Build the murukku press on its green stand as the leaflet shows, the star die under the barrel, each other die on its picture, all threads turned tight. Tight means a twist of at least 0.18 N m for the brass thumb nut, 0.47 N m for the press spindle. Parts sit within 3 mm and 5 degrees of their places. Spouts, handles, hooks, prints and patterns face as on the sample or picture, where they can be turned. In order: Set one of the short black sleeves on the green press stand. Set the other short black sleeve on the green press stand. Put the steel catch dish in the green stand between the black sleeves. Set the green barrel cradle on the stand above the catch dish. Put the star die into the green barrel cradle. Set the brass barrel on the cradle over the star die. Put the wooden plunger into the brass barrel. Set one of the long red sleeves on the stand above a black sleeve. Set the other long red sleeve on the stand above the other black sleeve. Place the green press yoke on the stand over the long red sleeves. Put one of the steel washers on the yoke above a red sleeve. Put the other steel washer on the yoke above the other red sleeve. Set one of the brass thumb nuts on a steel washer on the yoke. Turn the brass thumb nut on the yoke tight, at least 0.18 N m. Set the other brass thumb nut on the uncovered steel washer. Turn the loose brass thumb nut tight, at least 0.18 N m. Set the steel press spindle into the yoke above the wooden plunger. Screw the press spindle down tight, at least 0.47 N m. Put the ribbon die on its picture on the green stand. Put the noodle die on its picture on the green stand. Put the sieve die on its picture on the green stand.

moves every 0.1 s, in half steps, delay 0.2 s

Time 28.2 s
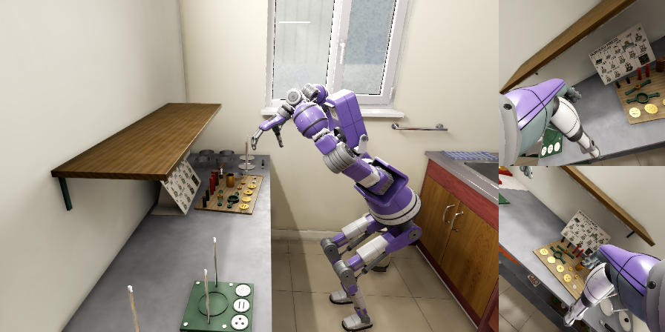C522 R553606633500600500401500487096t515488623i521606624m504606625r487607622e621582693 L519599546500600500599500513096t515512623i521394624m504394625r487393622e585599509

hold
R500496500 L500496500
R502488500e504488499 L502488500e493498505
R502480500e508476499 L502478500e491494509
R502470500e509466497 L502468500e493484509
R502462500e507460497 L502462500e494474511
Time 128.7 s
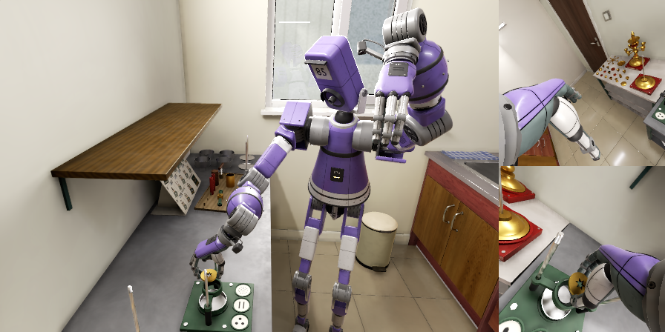C522 R471667427499600500401499511044t515516624i524575625m506575625r490543556e506622500 L568542398500600500539500592096t515512623i521394624m504394625r487393622e619550445

hold
R500500500
hold
R499508502
R499516502500498500500
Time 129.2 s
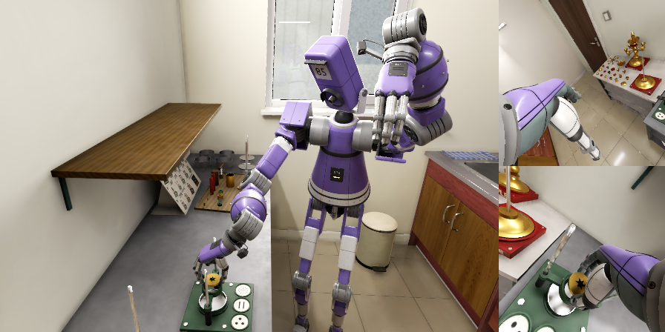C522 R472668427498600500401498510044t515516624i524575625m506575625r490543556e506623500 L568542398500600500539500592096t515512623i521394624m504394625r487393622e619550445

R499516502
R499514502
hold
hold
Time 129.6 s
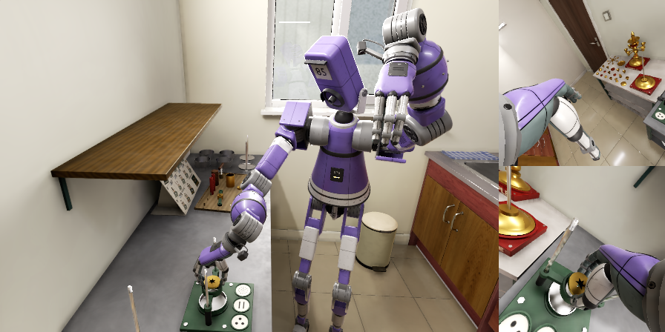C522 R471671427498600500400498510044t515516624i524575625m506575625r490543556e507624500 L568542398500600500539500592096t515512623i521394624m504394625r487393622e619550445

hold
Rt500509499i499495499m501496499
Rt500503500i500498500m500499500
Rt500499500i500501500m500501500
Rt500499500i500502500
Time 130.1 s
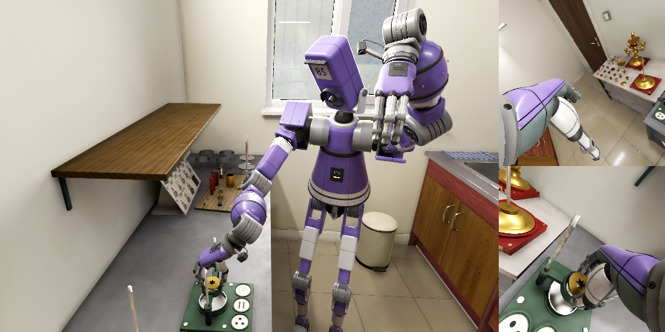C522 R471671427498600500400498510045t515515624i524575625m506575625r490543556e507624500 L568542398500600500539500592096t515512623i521394624m504394625r487393622e619550445

Rt500499500i500502500m500502500
Rt500498500i500502500m500502500
Rt500495500i500506500m500507500r500499502
Rt500496500i500506500r500499505
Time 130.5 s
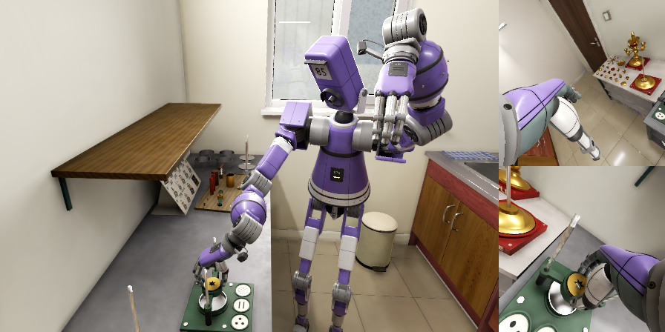C522 R471671427498600500400498510048t515513624i524578625m506577625r490543556e507624500 L568542398500600500539500592096t515512623i521394624m504394625r487393622e619550445

Rm500505500r500499505
Rr500499506
Rr500499505
Rr500499504
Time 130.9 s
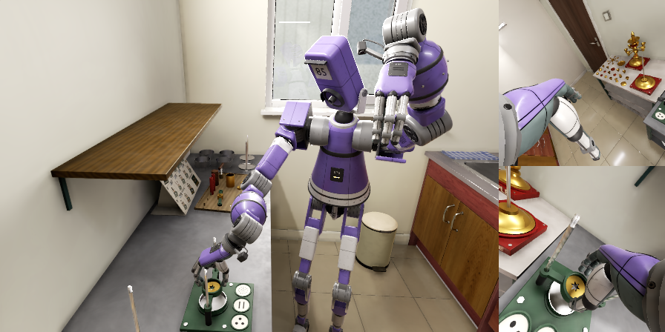C522 R471671427498600500400498510059t515509624i524584625m506584625r490541562e507624500 L568542398500600500539500592096t515512623i521394624m504394625r487393622e619550445

hold
hold
R500488500
R500472500501498498500t500498500i500503500m500503500
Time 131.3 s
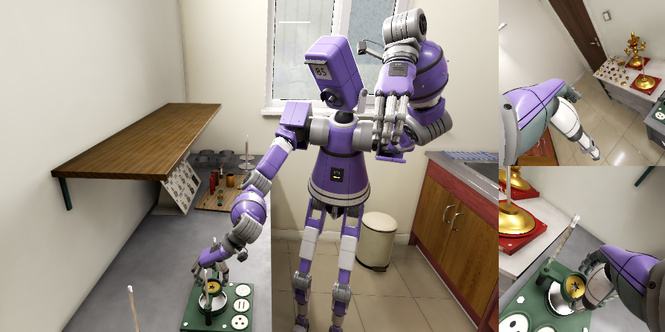C522 R472671427498600500400498510059t515509624i524584625m506584625r490540566e507624500 L568542398500600500539500592096t515512623i521394624m504394625r487393622e619550445

R498458499501488498500t500493500i500507500m500507500
R500454500500478500500
R500464500500470500500i500504500
R500484500500466500500
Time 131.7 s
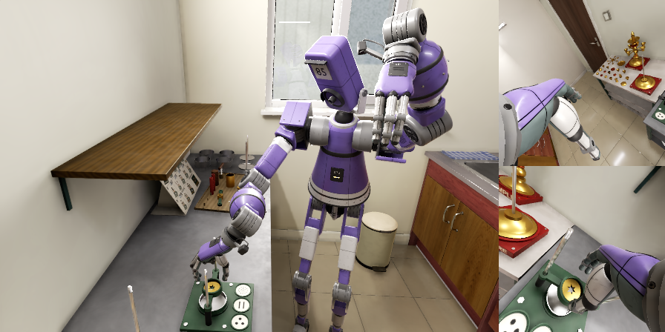C522 R471663427499600500400499501071t515504624i524590625m506590625r490540566e503623502 L568542398500600500539500592096t515512623i521394624m504394625r487393622e619550445

R500506500500466500500
R502524501500468500500
R500534500500478500500e486510524
R500532500500488500500e494506513
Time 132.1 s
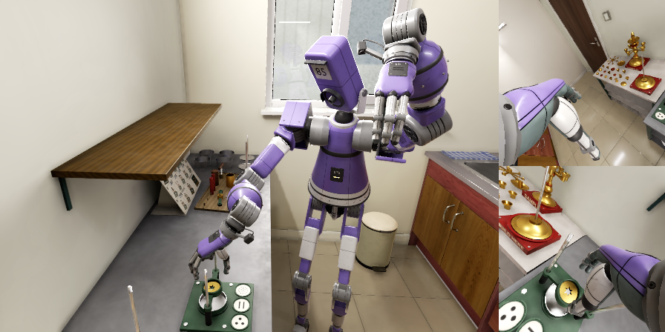C522 R472663427498600500403498476073t515502624i524591625m506591625r490540566e499625509 L568542398500600500539500592096t515512623i521394624m504394625r487393622e619550445

R500518500
R500506500
hold
hold
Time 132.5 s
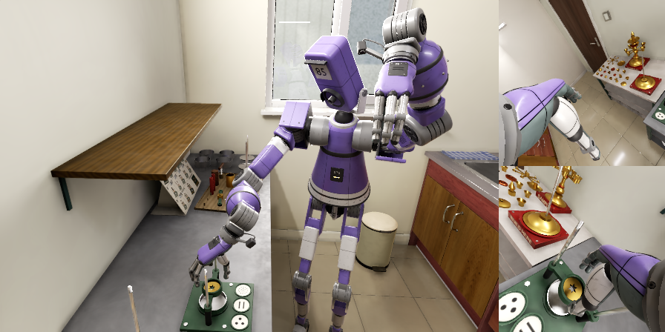C522 R472668427498600500404498471073t515502624i524591625m506591625r490540566e499626510 L568542398500600500539500592096t515512623i521394624m504394625r487393622e619550445

R500510500
R500522500
R500528500
R500528500
R500524500
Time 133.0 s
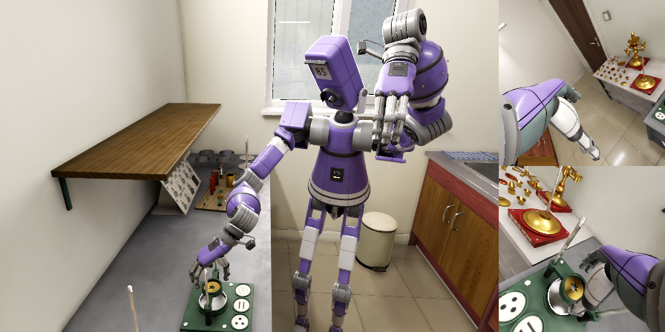C522 R472671427499600500404499471073t515502624i524591625m506591625r490540566e499627511 L568542398500600500539500592096t515512623i521394624m504394625r487393622e619550445

R500514500
R500508500
hold
hold
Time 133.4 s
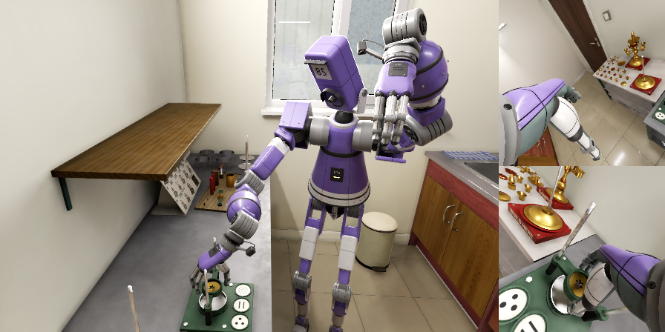C522 R472675427498600500404498471073t515502624i524591625m506591625r490540566e500628511 L568542398500600500539500592096t515512623i521394624m504394625r487393622e619550445

Rt500503500i500498500m500497500
Rt500506500i500495500m500495500
Rm500495500
Rt500505500i500495500m500495500
Rt500505500i500495500m500495500
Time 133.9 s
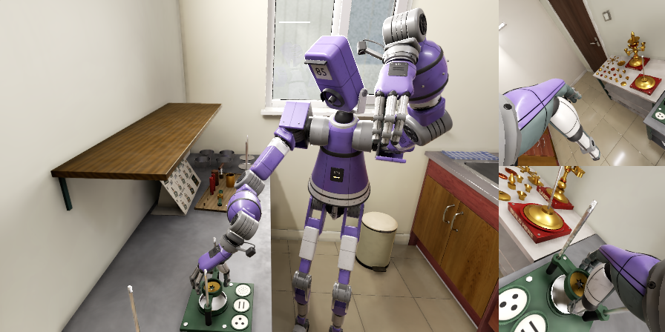C522 R472676427498600500404498471066t515506624i524587625m506587625r490540566e500628511 L568542398500600500539500592096t515512623i521394624m504394625r487393622e619550445

Ri500495500m500495500
Rt500501500i499500500m501500500
Rt500512500i499496500m500495499r500500499
Rt501523497i499490499m500490498r500500497
Rt501530495i499485499m500486497
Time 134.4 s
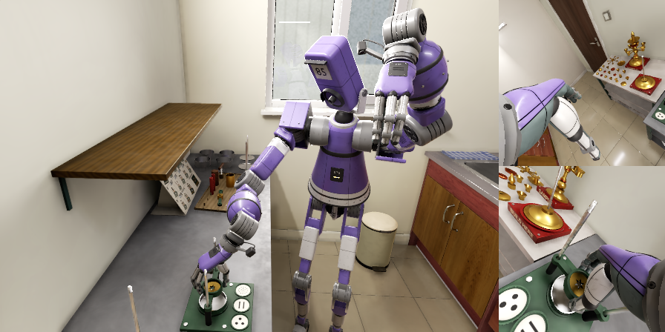C522 R472675427498600500404498471059t515509624i523584625m506584625r490540566e500628511 L568542398500600500539500592096t515512623i521394624m504394625r487393622e619550445

Rr500500497
Rt502529494i499484498m500484496r500500497
hold
Rr500500497
